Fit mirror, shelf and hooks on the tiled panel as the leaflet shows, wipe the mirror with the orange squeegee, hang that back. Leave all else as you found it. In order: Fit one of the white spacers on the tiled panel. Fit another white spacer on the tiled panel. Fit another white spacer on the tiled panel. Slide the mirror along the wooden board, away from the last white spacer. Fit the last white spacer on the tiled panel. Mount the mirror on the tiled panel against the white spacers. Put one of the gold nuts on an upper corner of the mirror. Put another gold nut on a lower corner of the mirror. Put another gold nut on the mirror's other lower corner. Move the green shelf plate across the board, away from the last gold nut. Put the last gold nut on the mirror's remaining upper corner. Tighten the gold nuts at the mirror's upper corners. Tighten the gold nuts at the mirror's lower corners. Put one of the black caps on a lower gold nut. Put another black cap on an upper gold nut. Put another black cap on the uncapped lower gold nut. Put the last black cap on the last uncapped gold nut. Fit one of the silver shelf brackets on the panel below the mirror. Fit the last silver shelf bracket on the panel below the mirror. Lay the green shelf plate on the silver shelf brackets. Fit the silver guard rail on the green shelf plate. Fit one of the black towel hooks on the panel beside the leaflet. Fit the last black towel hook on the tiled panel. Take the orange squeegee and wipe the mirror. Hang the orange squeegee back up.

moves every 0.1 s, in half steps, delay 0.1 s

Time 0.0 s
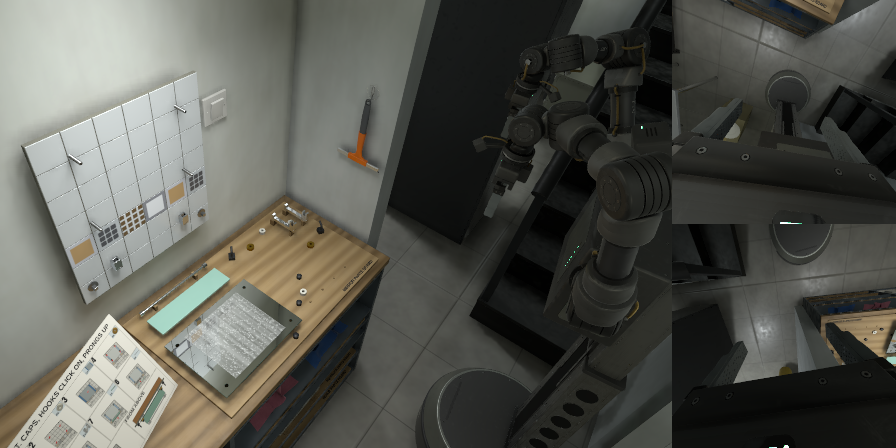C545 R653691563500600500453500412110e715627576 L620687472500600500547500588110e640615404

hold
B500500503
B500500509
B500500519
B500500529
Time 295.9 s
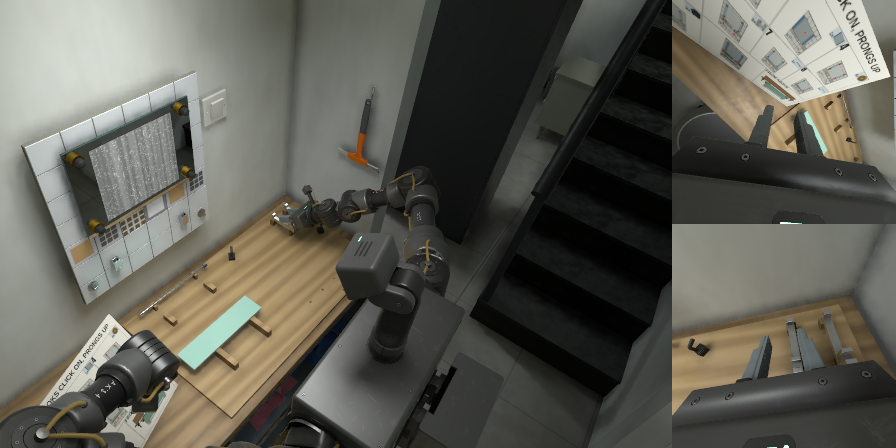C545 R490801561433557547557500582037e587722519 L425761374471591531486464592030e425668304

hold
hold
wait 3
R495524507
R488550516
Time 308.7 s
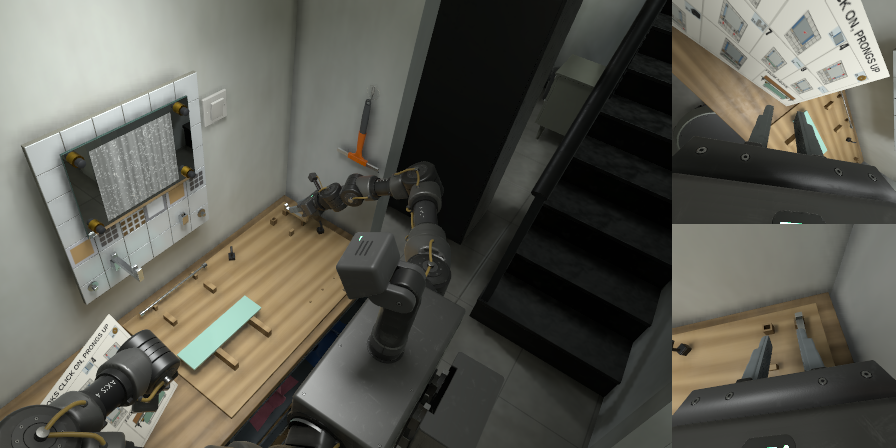C545 R498800572439567543557500582036e588718519 L425761374471591531486464592030e424668304

R507502511
hold
R500500500
hold
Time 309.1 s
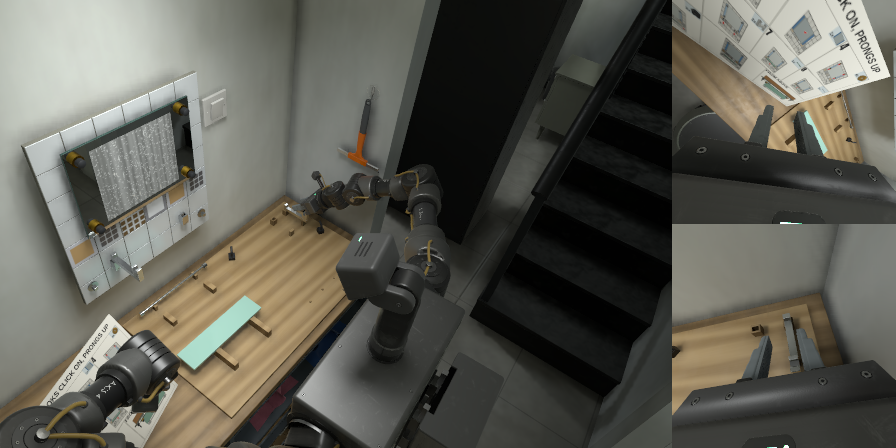C545 R501801576439567543558500582036e589720519 L425761374471591531486464592030e425668304

hold
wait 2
R495524507
R488550514500498500500
R485566518
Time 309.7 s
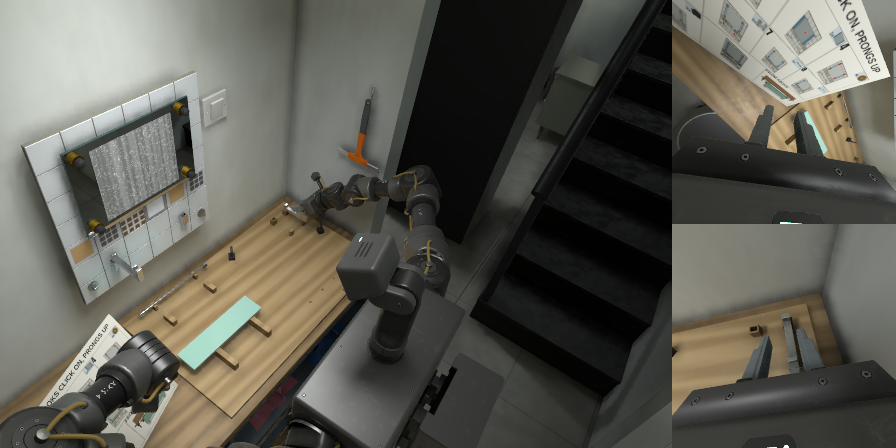C545 R500804576439567543557500582036e587721519 L426761374471591531486464592030e425668304

R485564518
R488550514
R493534509
R497516506
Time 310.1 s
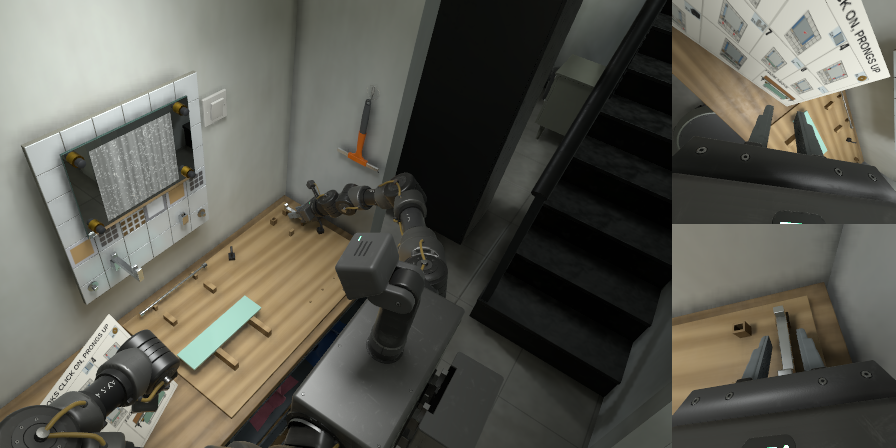C545 R497816580439567542557500582036e578729519 L425761374471591531486464592030e425668304

hold
R500500500
R500500498500500500464
hold
hold
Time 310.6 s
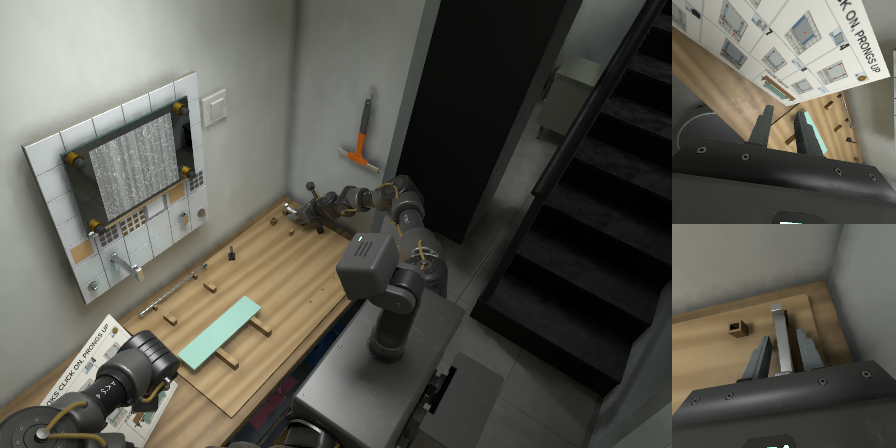C545 R497817580439567542557500582036e576731519 L425761374471591531486464592030e425668304

hold
hold
hold
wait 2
R500482500
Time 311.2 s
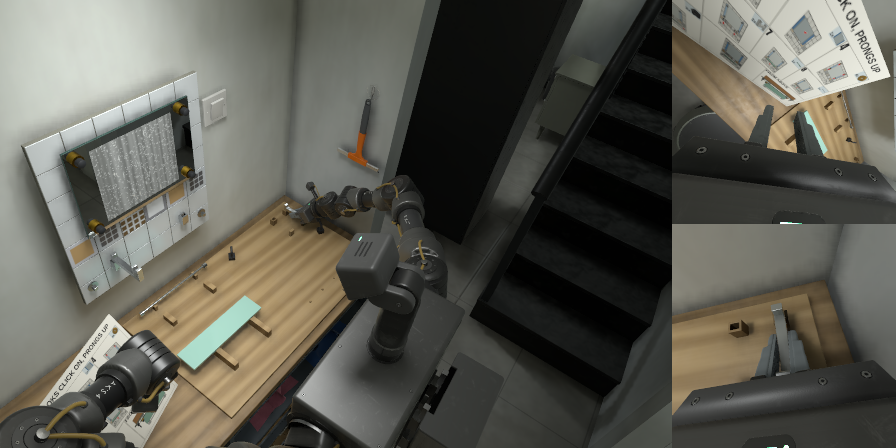C545 R497817580439567542557500582014e576731519 L425761374471591531486464592030e425668304

R500462500
R500442498
R498432488
R489426460
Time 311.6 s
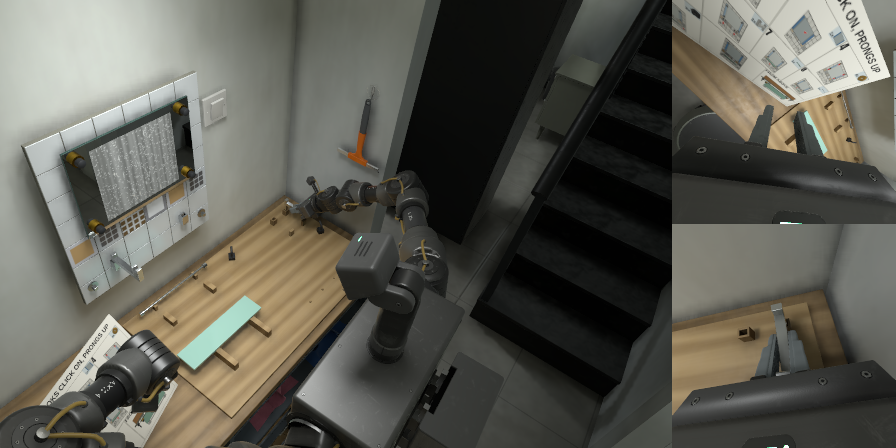C545 R497809580439567542557500582014e579727519 L425761374471591531486464592030e425668304

R479428433e538452501
R473430414e532456500
R474434410e524464499
R472436409
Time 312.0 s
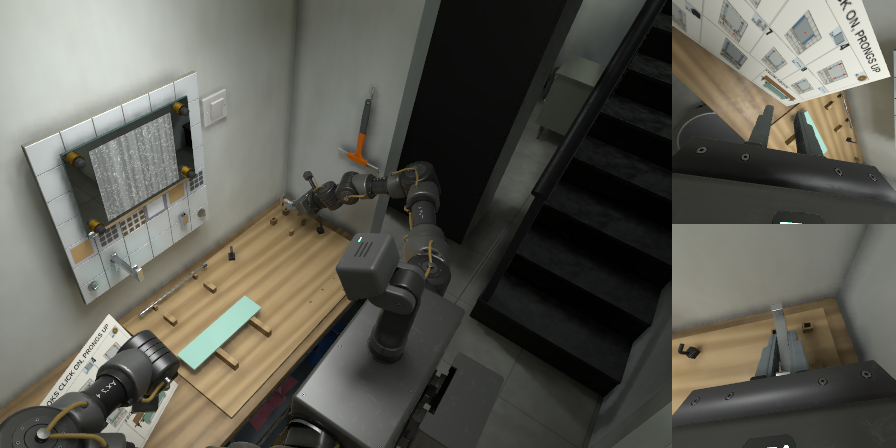C545 R493795566439567543557500582014e587718520 L425761374471591531486464592030e425668304

R470438411
R466438413
R462436412500502500500
R457434413
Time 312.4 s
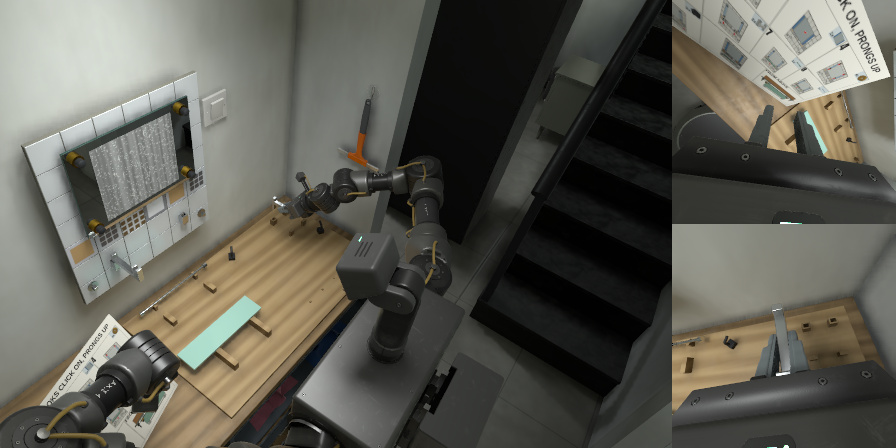C545 R487782548439567543557500582014e589712520 L426761374471591531486464592030e425668304

R453436415e443456502
R449438418
R444438420
R442438421
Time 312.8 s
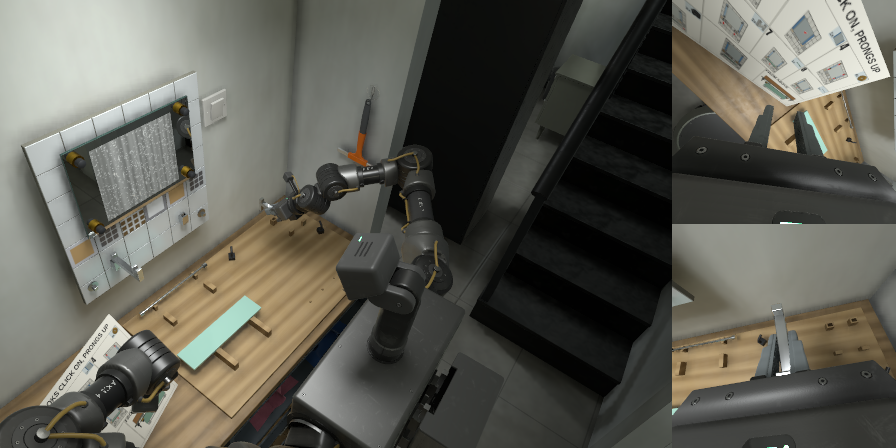C545 R477769532439566543557500582014e579705520 L425761374471591531486464592030e425668304

R440436423
R438436423e401436474
R438438423e404432467
R438438425
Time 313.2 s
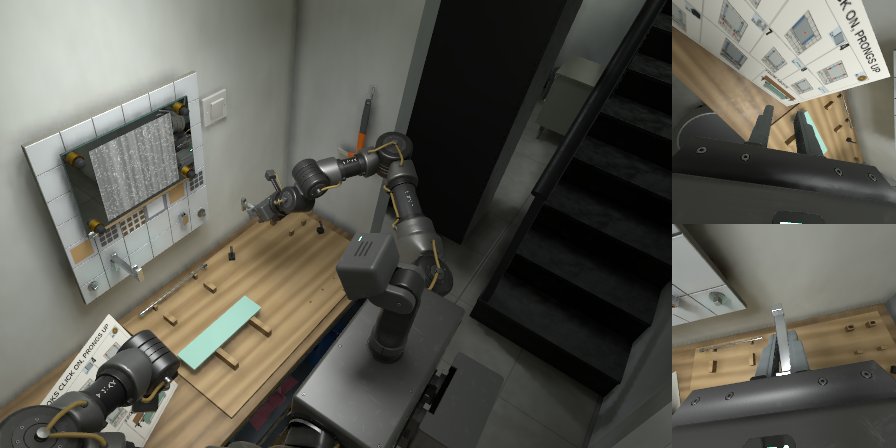C545 R465756516439567543557500582014e561694517 L425761374471591531486464592030e425668304

R440438425
R435438427
R433444432
R427458444
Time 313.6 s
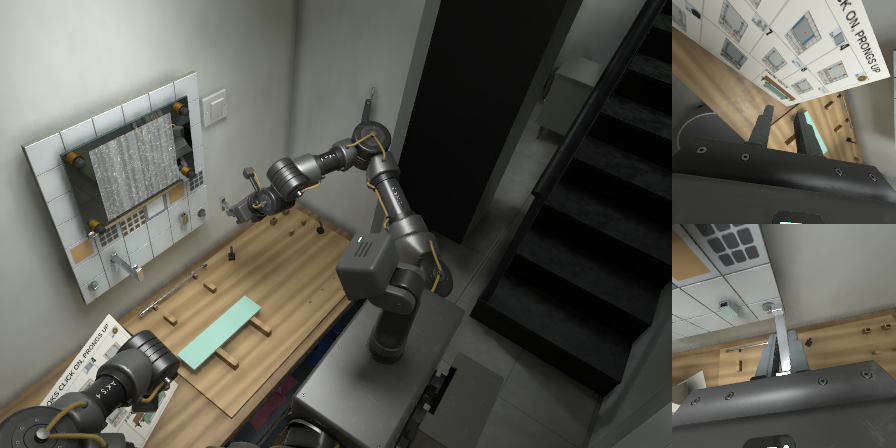C545 R452743501439567543558500582014e543682508 L425761374471591531486464592030e425668304

R425476457
R421488469e434492455
R424496479e441500460
R437498487e456504470
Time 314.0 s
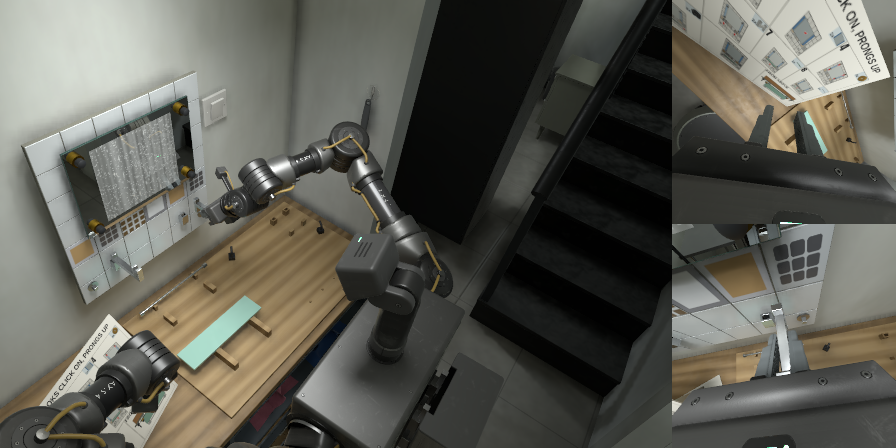C545 R436739493440567543558499582014e527677498 L425761374471591531486464592030e425668304

R455500490e469506478
R478498495
hold
hold
